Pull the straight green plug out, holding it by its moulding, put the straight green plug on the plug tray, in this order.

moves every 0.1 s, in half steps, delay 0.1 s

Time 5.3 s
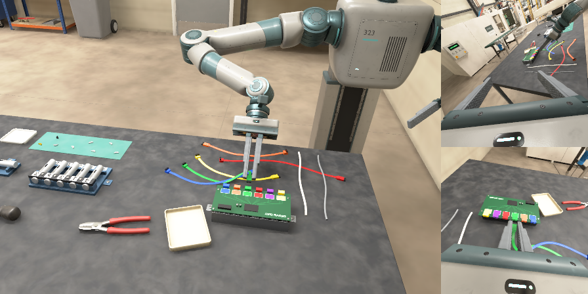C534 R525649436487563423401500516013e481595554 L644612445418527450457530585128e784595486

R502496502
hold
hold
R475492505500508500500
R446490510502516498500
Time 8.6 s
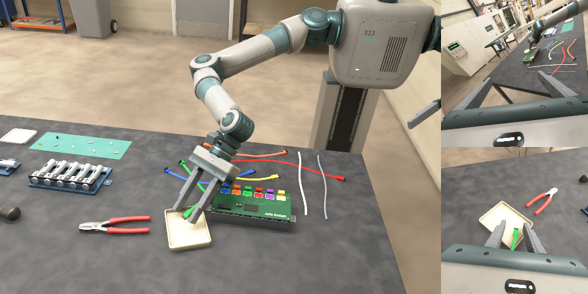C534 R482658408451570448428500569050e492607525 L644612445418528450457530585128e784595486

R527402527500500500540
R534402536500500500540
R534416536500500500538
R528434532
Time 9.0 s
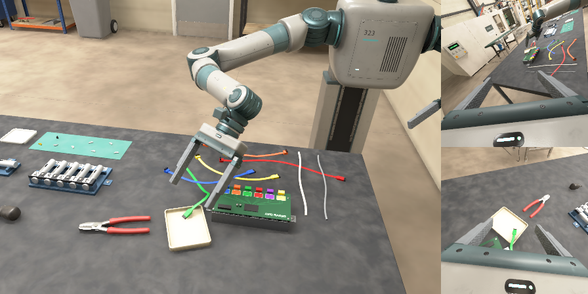C534 R486642412451570448427500569128e490601527 L644612445418527450457530585128e784595486

R520458521
R509478511
R503490504
hold
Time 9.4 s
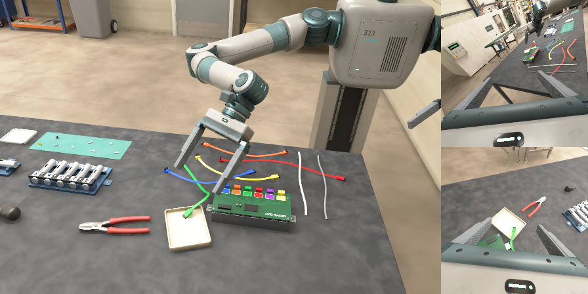C534 R489635416451570448427500569128e489598528 L644612445418527450457530585128e784595486

hold
R502498502
hold
hold
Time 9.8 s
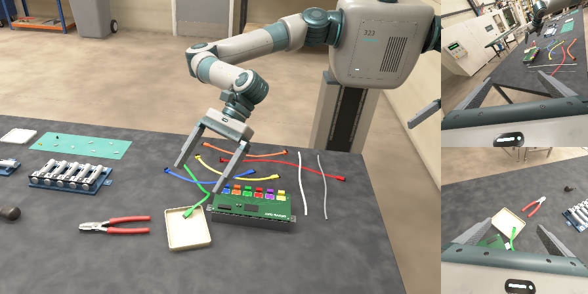C534 R489635416451570448428500569128e489598528 L644612445418527450457530585128e784595486

hold
hold
hold
hold
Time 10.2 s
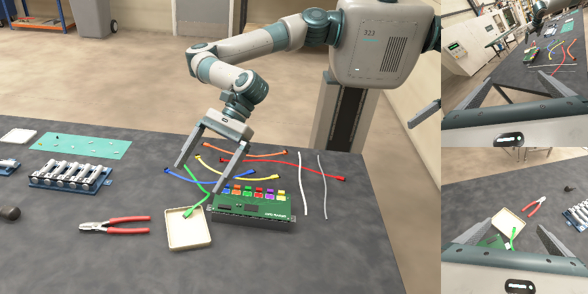C534 R489635416451570448428500569128e489598528 L644612445418527450457530585128e784595486

hold
hold
hold
hold
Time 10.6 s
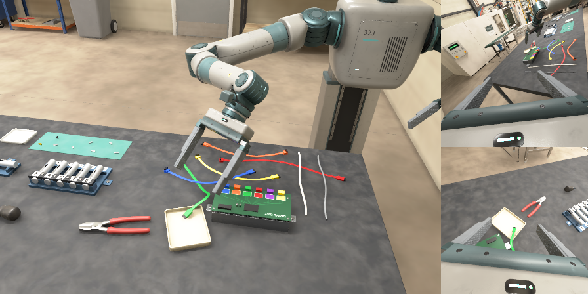C534 R489635416451570448428500569128e489598528 L644612445418527450457530585128e784595486

done
